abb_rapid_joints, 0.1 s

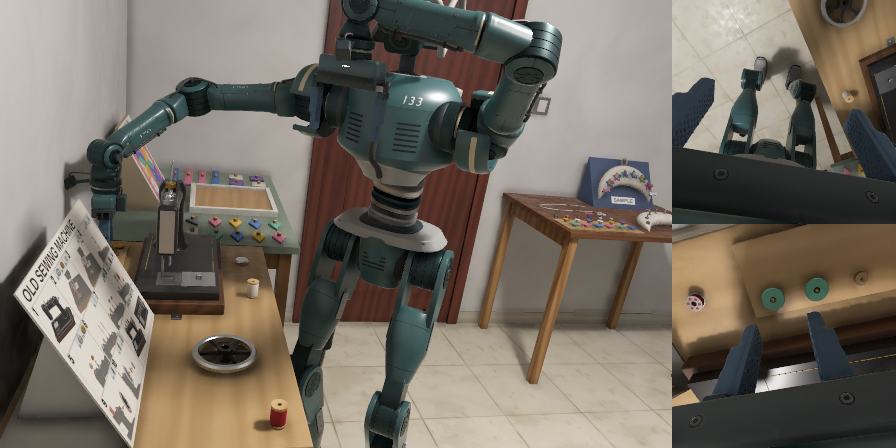R joints 71 73 -95 74 -88 66 -130, 425 -534 109, -1 1 -100, -77 -64 0, 39. L joints 126 20 -97 89 -56 96 -111, 414 44 486, 0 0 -100, 0 -100 0, 110. Torso joints 452. Base. Camera 1323 477 641, -86 -40 -32, -46 88 13
T_ROB_R: MoveAbsJ [70.7,73.2,-95.0,73.8,-87.9,66.3,-129.6], vmax, fine, tool0;
T_ROB_R: g_MoveTo 39.2;
T_ROB_L: MoveAbsJ [126.4,19.8,-97.5,89.2,-56.0,95.9,-111.1], vmax, fine, tool0;
T_ROB_L: g_MoveTo 110.0;
Set_torso [451.7];
Set_base [0.0,0.0,0.0];

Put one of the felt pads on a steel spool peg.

T_ROB_R: MoveAbsJ [67.0,68.1,-96.9,67.5,-86.3,60.6,-131.1], vmax, fine, tool0;
T_ROB_L: MoveAbsJ [126.4,19.9,-97.5,89.3,-55.9,95.9,-111.1], vmax, fine, tool0;
Set_base [0.2,0.1,0.0];
